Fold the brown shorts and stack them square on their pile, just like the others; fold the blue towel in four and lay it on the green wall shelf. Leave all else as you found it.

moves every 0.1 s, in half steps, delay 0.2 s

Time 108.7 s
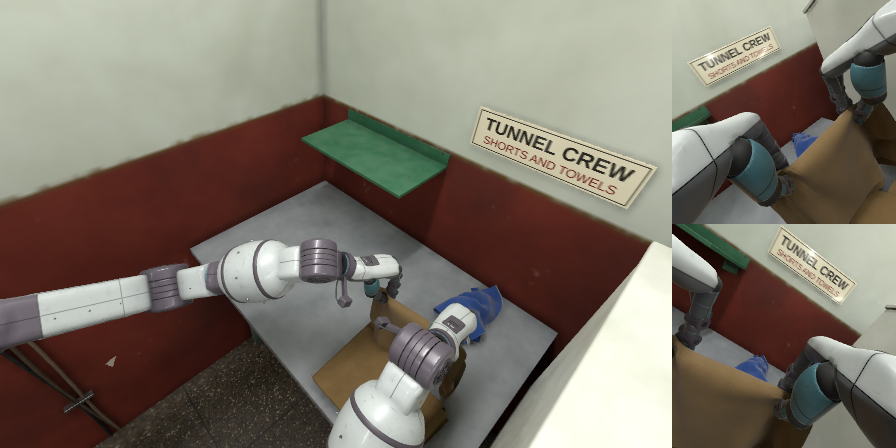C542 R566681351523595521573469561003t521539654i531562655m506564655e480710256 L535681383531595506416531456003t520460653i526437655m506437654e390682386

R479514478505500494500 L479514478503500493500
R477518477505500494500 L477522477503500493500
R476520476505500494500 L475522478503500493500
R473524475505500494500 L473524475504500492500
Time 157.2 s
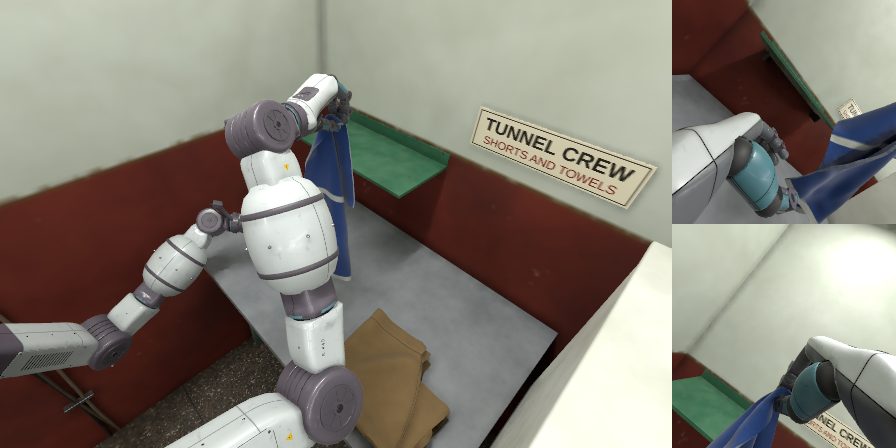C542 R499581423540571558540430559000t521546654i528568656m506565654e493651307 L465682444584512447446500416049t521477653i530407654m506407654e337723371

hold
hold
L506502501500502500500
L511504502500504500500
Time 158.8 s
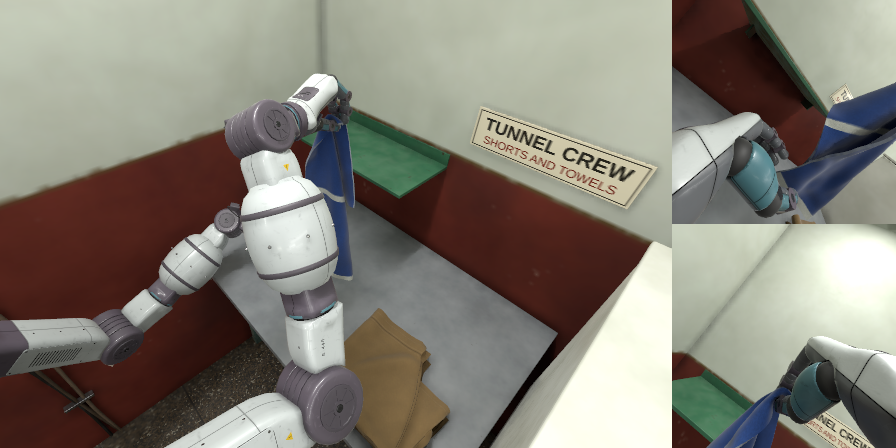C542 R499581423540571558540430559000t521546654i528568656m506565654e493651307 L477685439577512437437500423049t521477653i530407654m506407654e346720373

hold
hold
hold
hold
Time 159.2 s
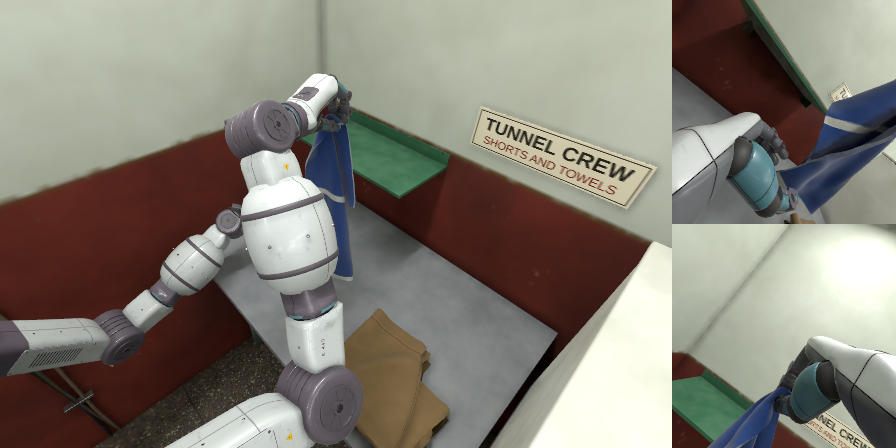C542 R499581423540571558540430559000t521546654i528568656m506565654e493651307 L478685438577512437436500423049t521477653i530407654m506407654e347720373

hold
hold
hold
hold
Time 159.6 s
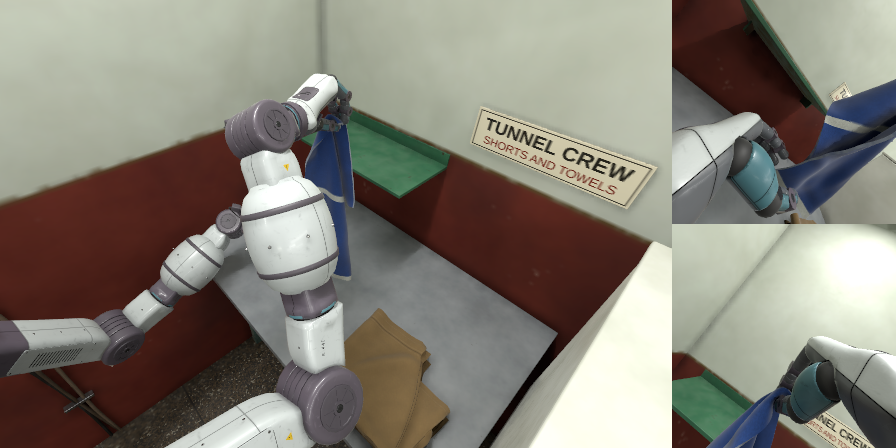C542 R499581423540571558540430559000t521546654i528568656m506565654e493651307 L478685438577512437436500423049t521477653i530407654m506407654e347720373

hold
hold
hold
hold
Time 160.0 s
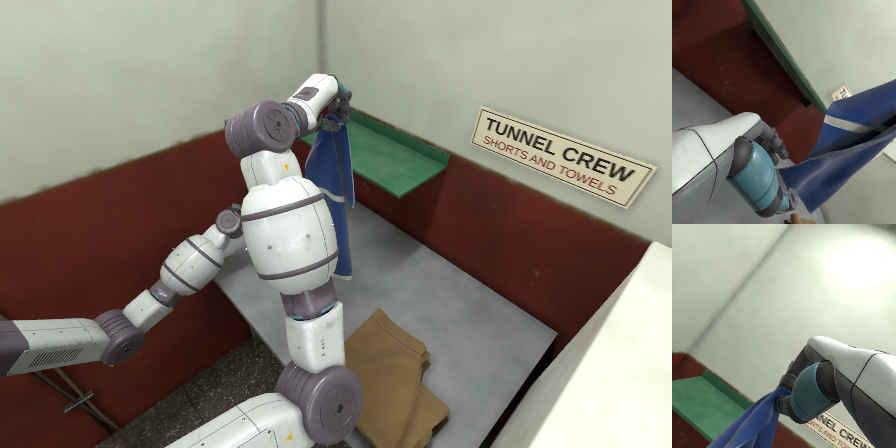C542 R499581423540571558540430559000t521546654i528568656m506565654e493651307 L478685438577512437436500423049t521477653i530407654m506407654e347720373

hold
hold
hold
hold
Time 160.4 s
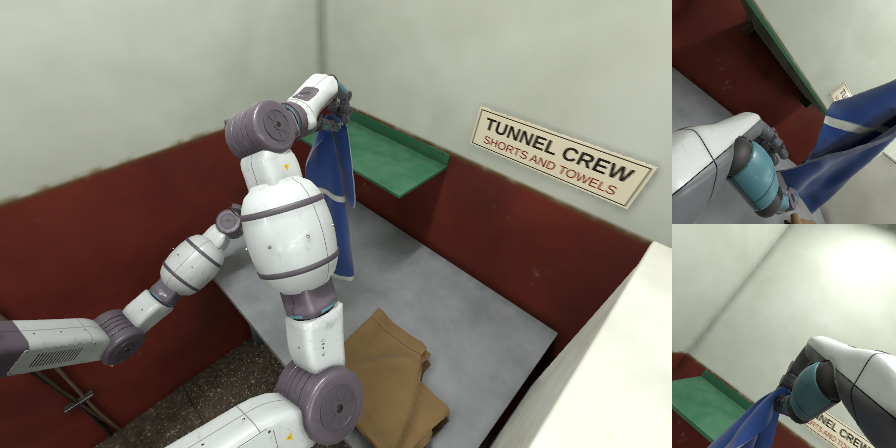C542 R499581423540571558540430559000t521546654i528568656m506565654e493651307 L478685438577512437436500423049t521477653i530407654m506407654e347720373

hold
hold
hold
hold
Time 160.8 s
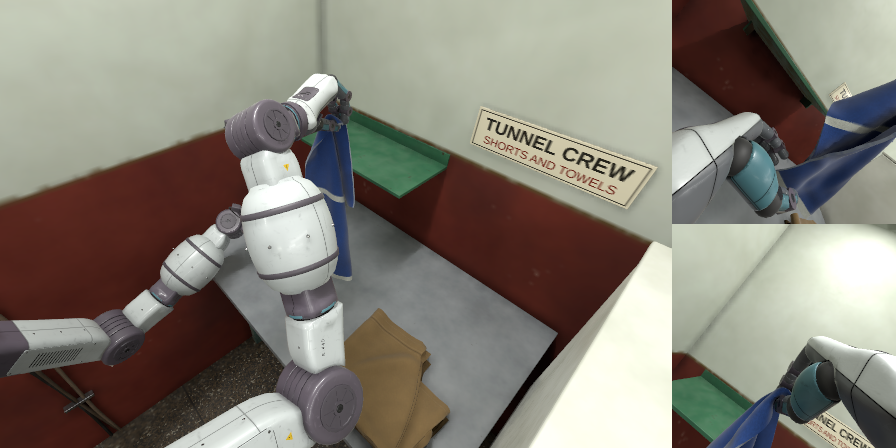C542 R499581423540571558540430559000t521546654i528568656m506565654e493651307 L478685438577512437436500423049t521477653i530407654m506407654e347720373

hold
hold
hold
hold
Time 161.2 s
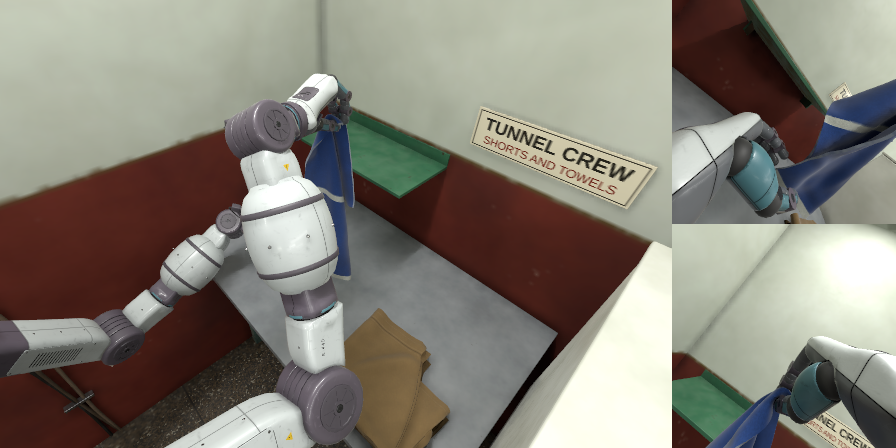C542 R499581423540571558540430559000t521546654i528568656m506565654e493651307 L478685438577512437436500423049t521477653i530407654m506407654e347720373

hold
hold
hold
hold
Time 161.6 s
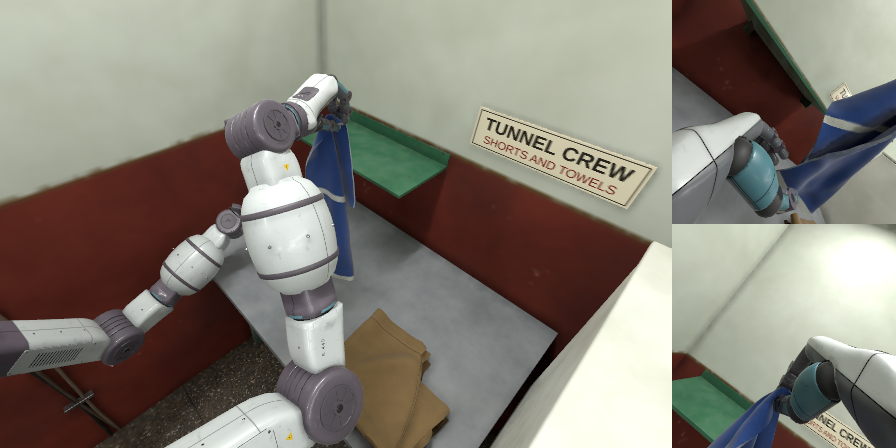C542 R499581423540571558540430559000t521546654i528568656m506565654e493651307 L478685438577512437436500423049t521477653i530407654m506407654e347720373

hold
hold
hold
hold
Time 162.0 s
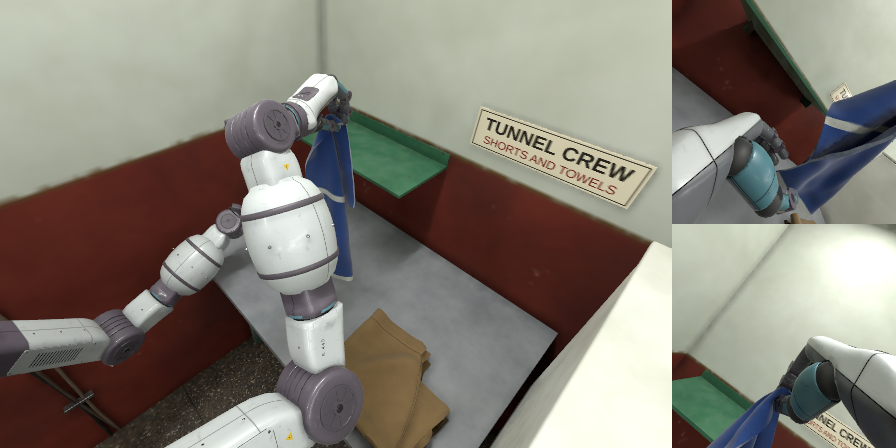C542 R499581423540571558540430559000t521546654i528568656m506565654e493651307 L478685438577512437436500423049t521477653i530407654m506407654e347720373

hold
hold
hold
hold
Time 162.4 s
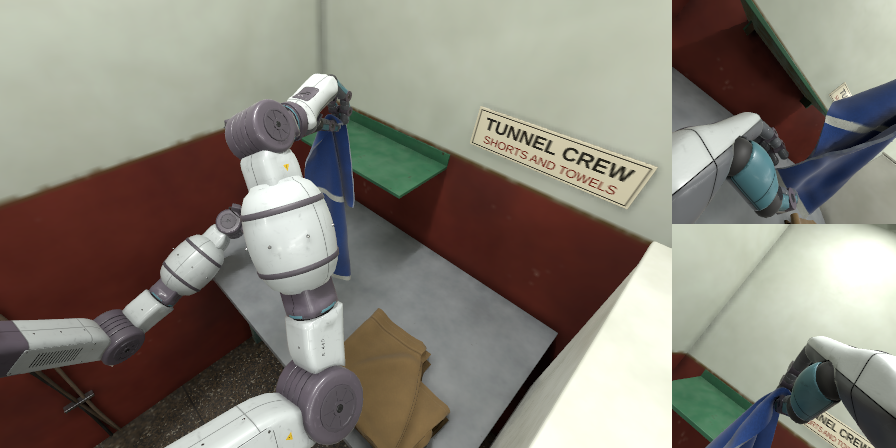C542 R499581423540571558540430559000t521546654i528568656m506565654e493651307 L478685438577512437436500423049t521477653i530407654m506407654e347720373

hold
hold
hold
hold
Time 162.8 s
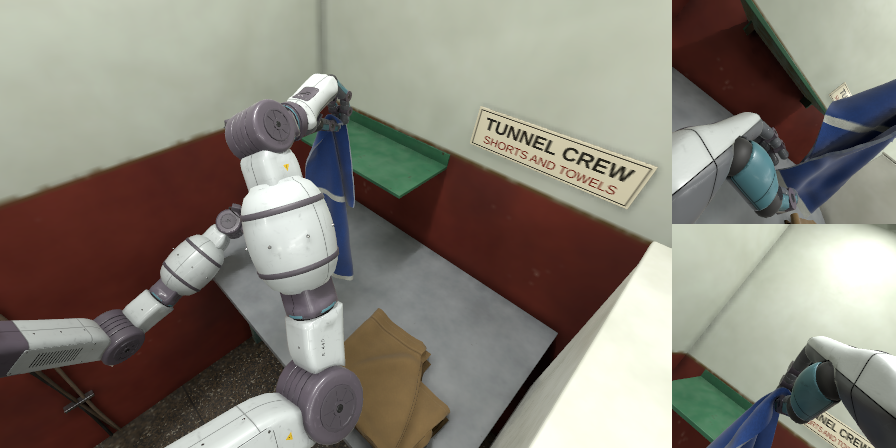C542 R499581423540571558540430559000t521546654i528568656m506565654e493651307 L478685438577512437436500423049t521477653i530407654m506407654e347720373

L505500497t500496500i500503500m500503500
L508502494t500495500i500504500m500505500
L511502492i500504500m500505500
L511502492t500496500i500504500m500505500
